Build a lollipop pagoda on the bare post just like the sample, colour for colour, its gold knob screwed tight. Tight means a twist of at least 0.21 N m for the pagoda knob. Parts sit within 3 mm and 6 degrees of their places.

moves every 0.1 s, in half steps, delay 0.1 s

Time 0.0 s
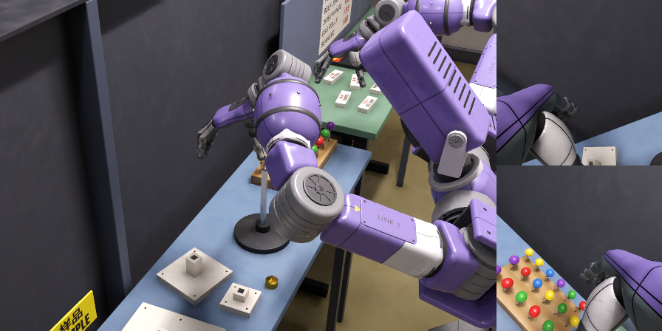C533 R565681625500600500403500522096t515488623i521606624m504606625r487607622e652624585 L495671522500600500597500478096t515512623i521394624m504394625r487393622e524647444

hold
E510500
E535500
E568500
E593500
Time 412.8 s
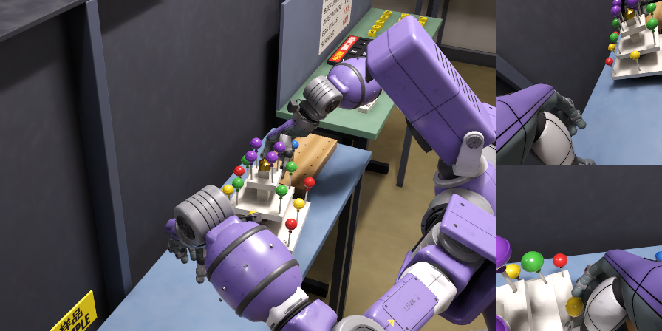C533 R520711563485586452443532576033t515523624i524570625m506571625r490540566e605665608 L478691457500600500539500408042t515482624i524425626m506425626r490459566e536671390

R503500493
R503500495
hold
hold
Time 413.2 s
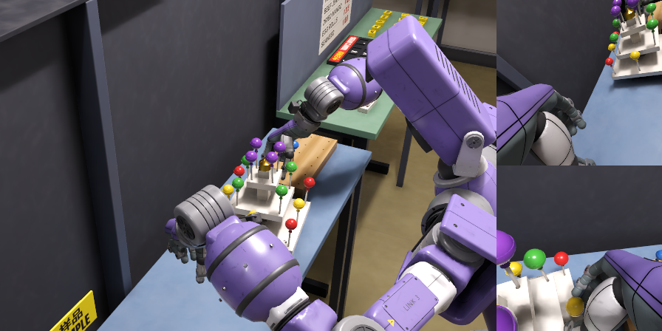C533 R521711561485586452443532576033t515523624i524570625m506571625r490540566e605665608 L478691457500600500539500408042t515482624i524425626m506425626r490459566e536671390

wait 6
R498498502
R497496509
R500488512
R498482514
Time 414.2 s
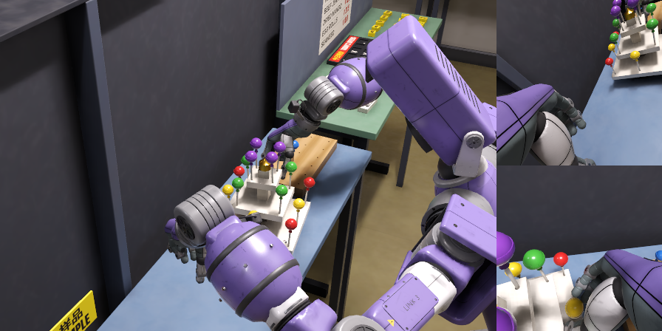C533 R520711563485586452443532576033t515523624i524570625m506571625r490540566e606665609 L478691457500600500539500408042t515482624i524425626m506425626r490459566e536671390

R483480517501496496500
R461484523505488491500
R438488529508480486500e445484475
R424490531511476482500e429482463
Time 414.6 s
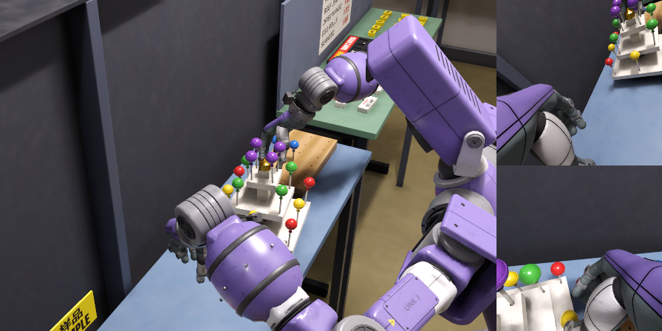C533 R515707567491588453440533573033t515523624i524570625m506571625r490540566e600663606 L478691457500600500539500408042t515482624i524425626m506425626r490459566e536671390

R421488526511474480500e417482451
R424486517511472480500
R429482500511472482500
R432480483511470482500
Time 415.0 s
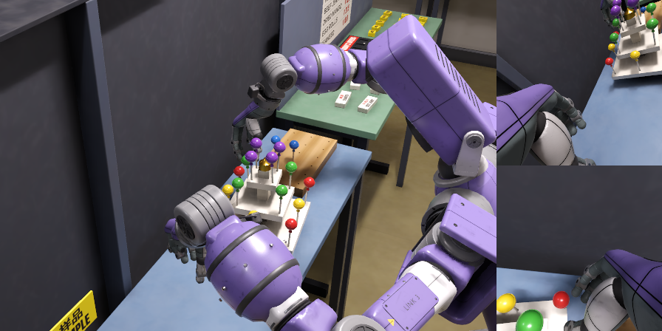C533 R500704572513591460432538563033t515523624i524570625m506571625r490540566e582660594 L478691457500600500539500408042t515482624i524425626m506425626r490459566e536671390

R443482461513472482500
R454488443513472480500
R470500430513472480500
R481514422511472480500
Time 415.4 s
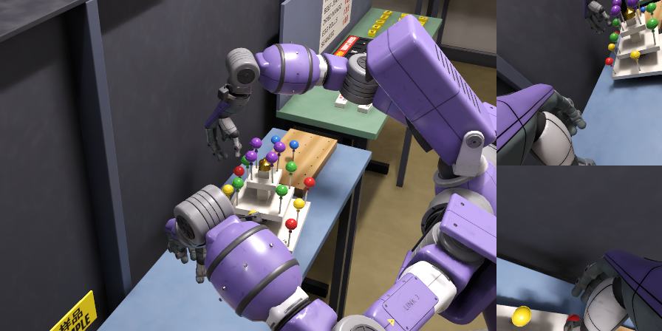C533 R490701564533590471426543551033t515523624i524570625m506571625r490540566e565659574 L478691457500600500539500408042t515482624i524425626m506425626r490459566e536671390

R491530422511474482500
R497536434508480486500
R500524464505488493500
R500508488
